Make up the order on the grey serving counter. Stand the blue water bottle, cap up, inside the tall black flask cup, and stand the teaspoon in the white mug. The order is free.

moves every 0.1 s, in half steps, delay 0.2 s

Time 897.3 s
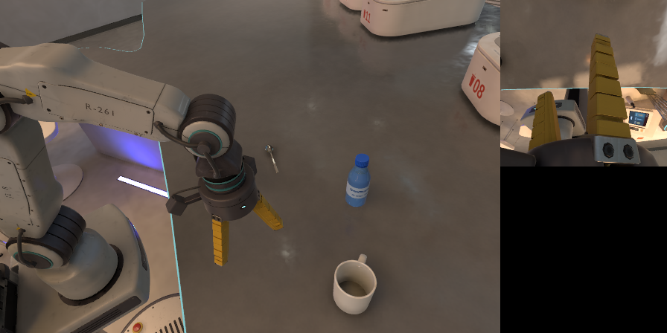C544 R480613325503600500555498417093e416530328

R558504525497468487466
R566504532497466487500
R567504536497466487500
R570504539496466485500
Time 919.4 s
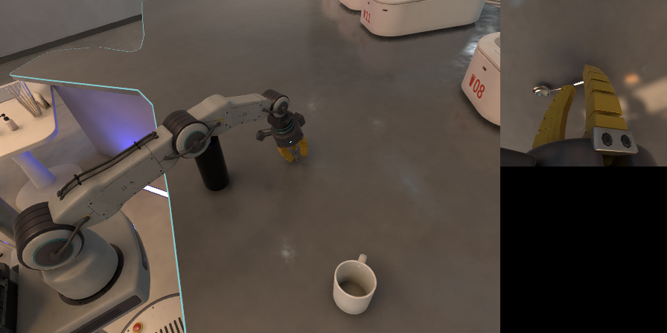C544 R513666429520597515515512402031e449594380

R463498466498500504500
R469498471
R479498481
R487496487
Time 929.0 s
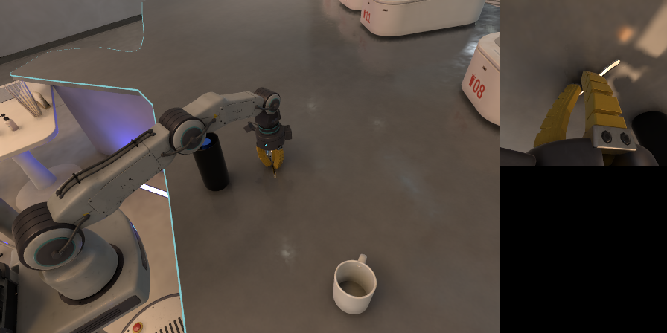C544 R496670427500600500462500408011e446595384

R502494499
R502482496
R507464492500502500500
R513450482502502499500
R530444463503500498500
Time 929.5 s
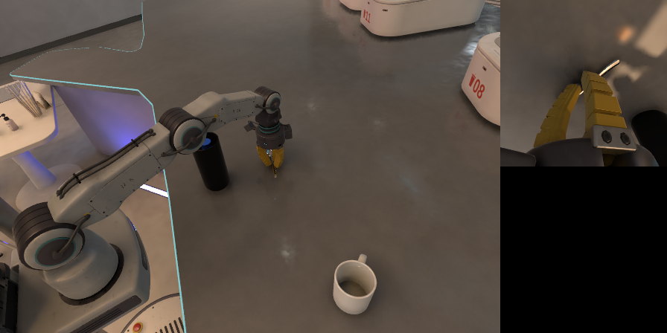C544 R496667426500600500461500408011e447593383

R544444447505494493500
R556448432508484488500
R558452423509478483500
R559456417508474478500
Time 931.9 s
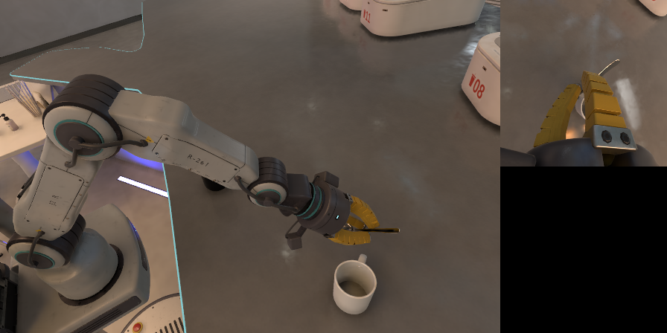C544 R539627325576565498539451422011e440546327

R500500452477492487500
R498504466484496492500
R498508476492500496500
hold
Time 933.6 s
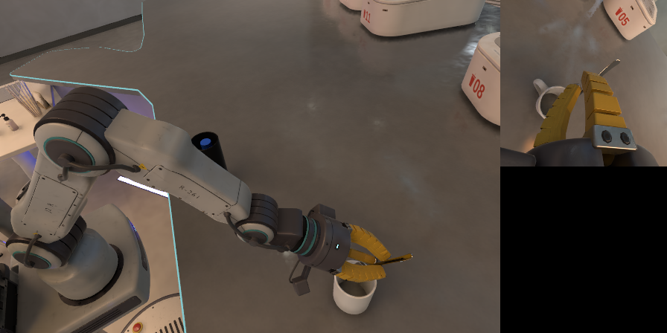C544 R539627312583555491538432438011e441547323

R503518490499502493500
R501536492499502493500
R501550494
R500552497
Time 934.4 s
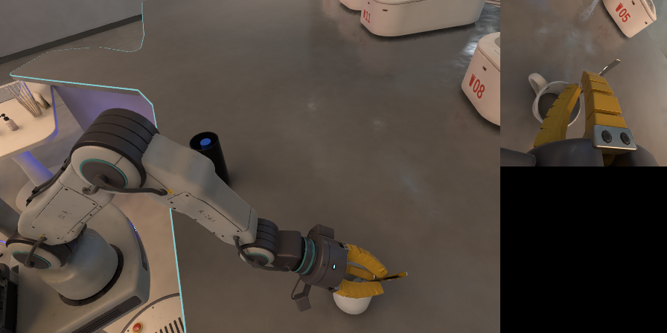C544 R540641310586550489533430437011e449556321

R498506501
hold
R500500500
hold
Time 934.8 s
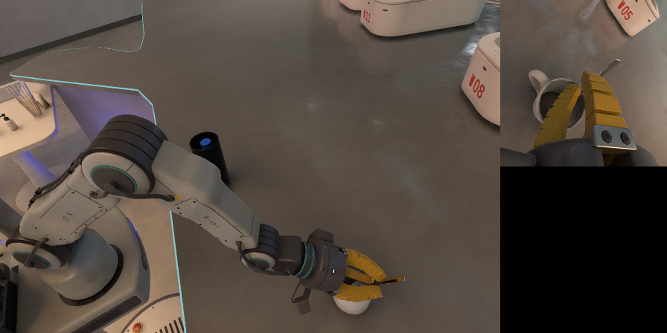C544 R540643310586550489533430437011e450558321

R500500500500500500514
R500500500500500500507
hold
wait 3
R498498501
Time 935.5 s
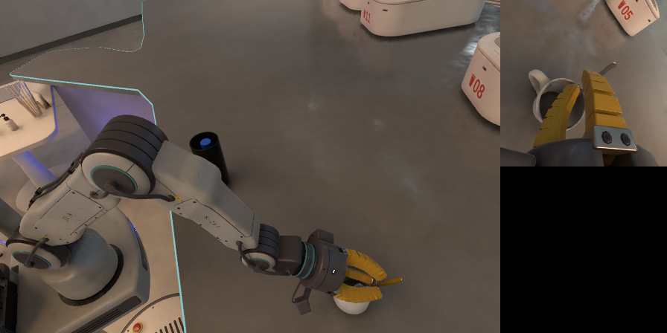C544 R540643310586550489533430437019e450558321

R496492501
R491484502500500500540
R483470501500500500540
R474456503500500500540
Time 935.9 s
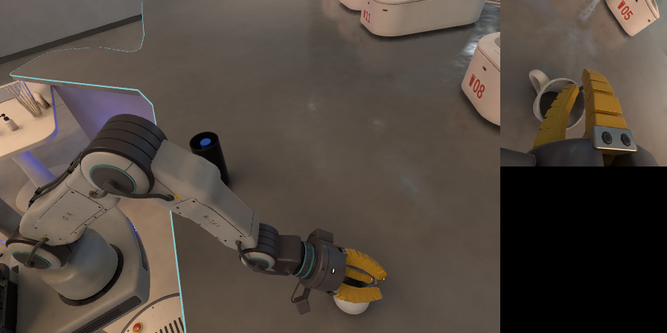C544 R539642310586550489533430437018e449556321

R468438505500500500540
R464428506500500500540
R465430505500500500540
R470440504500500500540
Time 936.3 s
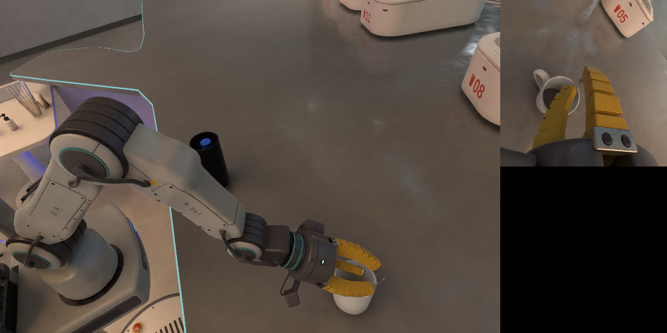C544 R533631311586550489533430437036e440546322

R478456502500500500540
R488472502500500500540
R496488501501500502535
hold
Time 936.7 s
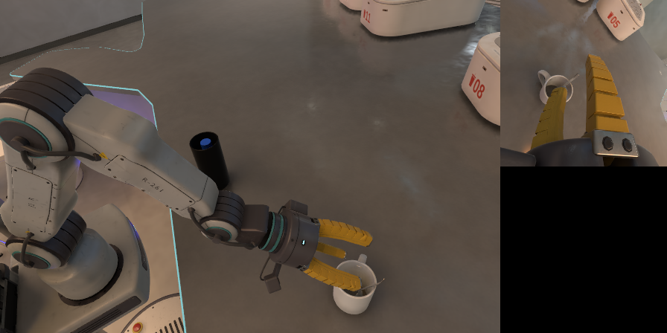C544 R527619311586550489533430437070e431539323

R500500500500500500500
hold
hold
hold
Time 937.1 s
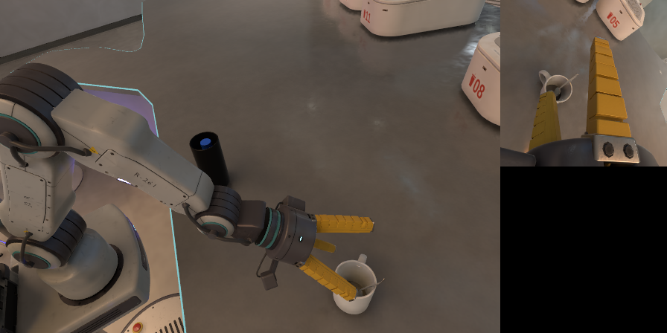C544 R527618311586550489533430437101e430538323

hold
hold
hold
hold
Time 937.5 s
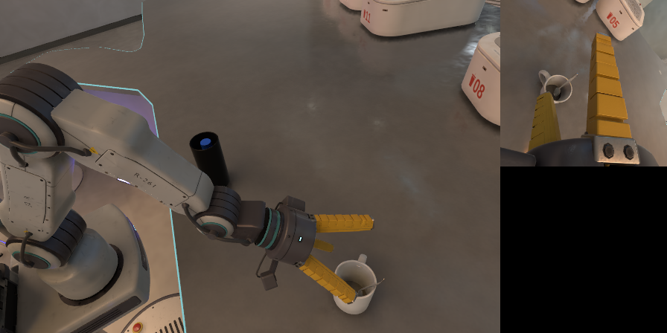C544 R527618311586550489533430437101e430538323

hold
hold
hold
hold
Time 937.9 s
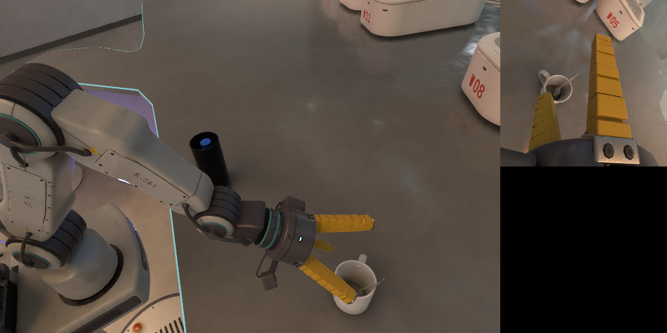C544 R527618311586550489533430437101e430538323

done
